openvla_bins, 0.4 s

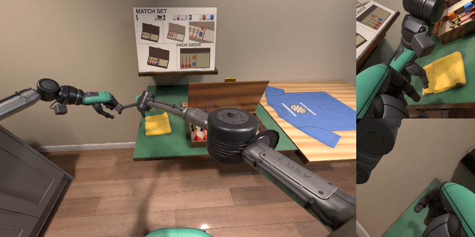R -195 -41 694, -10 53 84, -38 -80 46, 34, tips 15 13 124, 15 80 125, 6 44 74, -10 40 66, -21 39 60. L -277 -20 568, 22 60 77, -81 55 -20, 10, tips 15 -29 124, 15 -65 126, 7 -43 74, -10 -40 66, -21 -39 60. Base. Head 0 39. Camera 512, 0 -72 -69

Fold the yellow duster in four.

155 144 94 122 141 138 89 128 128 128 128 128 128 128 128 128 128 128 128 128 128 128 128 128 128 128 128 128 27 128 128 128 128 128 128 128 128 128 128 128 128 128 128 128 128 128 128 128 128
